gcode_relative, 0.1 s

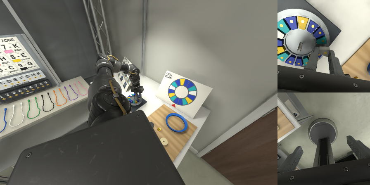R 304 -88 332, 0 0 -100, 0 -100 0, 110. L 340 675 95, 14 -15 -98, 67 -71 21, 24. Base. Head 67 41. Camera 83 78 721, 29 69 -66, 92 -39 0

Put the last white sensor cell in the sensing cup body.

T2 G91 G1 X-1.0 Y-0.3 Z-5.5 A0.0 B0.0 C0.0 S17.2
